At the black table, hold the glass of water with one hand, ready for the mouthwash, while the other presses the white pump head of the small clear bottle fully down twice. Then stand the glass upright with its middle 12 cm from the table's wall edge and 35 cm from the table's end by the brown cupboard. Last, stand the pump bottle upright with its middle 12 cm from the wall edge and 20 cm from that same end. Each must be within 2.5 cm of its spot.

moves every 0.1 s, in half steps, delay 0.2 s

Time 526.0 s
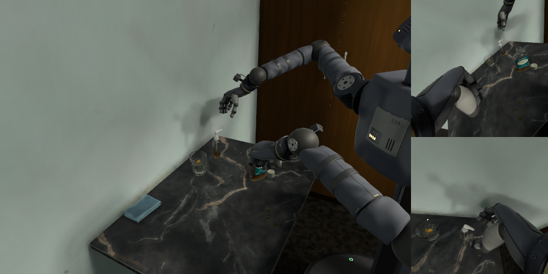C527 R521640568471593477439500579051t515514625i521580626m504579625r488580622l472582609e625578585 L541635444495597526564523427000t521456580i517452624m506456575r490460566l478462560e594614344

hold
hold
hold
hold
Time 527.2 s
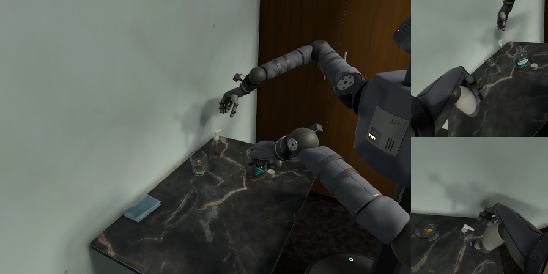C527 R520640568471593477439500579051t515514625i521580626m504579625r488580622l472582609e625578585 L541635444495597526564523427000t521456580i517452624m506456575r490460566l478461560e594614344

hold
hold
hold
hold
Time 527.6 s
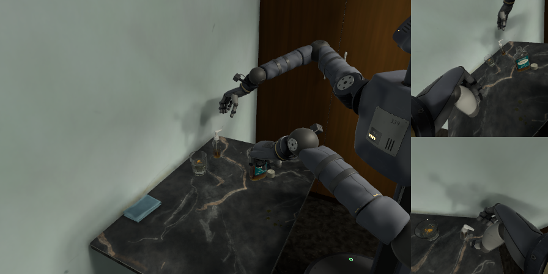C527 R521640568471593477439500579051t515514625i521580626m504579625r488580622l472582609e625578585 L541635444495597526564523427000t521456580i517452624m506456575r490460566l478462560e594614344

done
